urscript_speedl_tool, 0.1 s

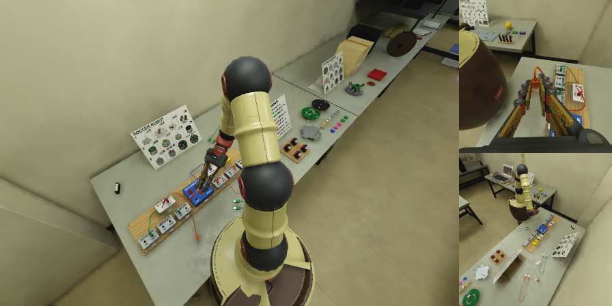R -122 748 373, -43 58 -69, -85 0 53, 15. Base. Camera 1084, 0 80 61, 100 0 0

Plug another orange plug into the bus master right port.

speedl(in_tool([-0.255, 0.104, 0.000, -0.30, 0.07, 0.26]), a=5)
rq_move(255)
set_base([0.000, 0.000, 0.00])
